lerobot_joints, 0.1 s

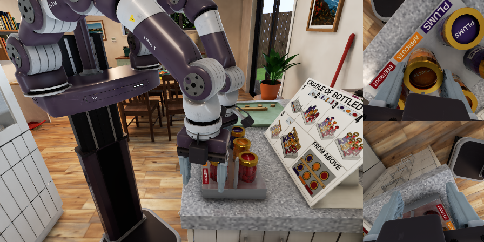R joints -13 54 16 63 0 47 81, 557 -71 176, -1 0 -100, -92 -38 1, 68. L joints -7 43 32 77 -5 40 172, 445 156 127, -20 7 -98, 32 95 1, 56. Torso joints 942. Base. Camera 760 -334 480, -63 65 -43, 73 68 -6
{"right_j1.pos": -13.4, "right_j2.pos": 53.7, "right_j3.pos": 16.1, "right_j4.pos": 63.4, "right_j5.pos": 0.1, "right_j6.pos": 47.2, "right_j7.pos": 80.7, "right_grip.pos": 72, "left_j1.pos": -6.6, "left_j2.pos": 43.3, "left_j3.pos": 31.7, "left_j4.pos": 76.8, "left_j5.pos": -4.5, "left_j6.pos": 40.4, "left_j7.pos": 171.8, "left_grip.pos": 60, "t1.pos": 941.6, "forward.pos": 0.0, "left.pos": 0.0, "turn_left.pos": 0.0}

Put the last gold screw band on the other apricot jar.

{"right_j1.pos": -13.4, "right_j2.pos": 53.6, "right_j3.pos": 16.1, "right_j4.pos": 63.5, "right_j5.pos": 0.1, "right_j6.pos": 47.1, "right_j7.pos": 80.7, "right_grip.pos": 72, "left_j1.pos": -6.3, "left_j2.pos": 41.4, "left_j3.pos": 33.1, "left_j4.pos": 78.7, "left_j5.pos": -4.3, "left_j6.pos": 36.9, "left_j7.pos": 171.3, "left_grip.pos": 50, "t1.pos": 941.6, "forward.pos": 0.1, "left.pos": -0.1, "turn_left.pos": 0.0}
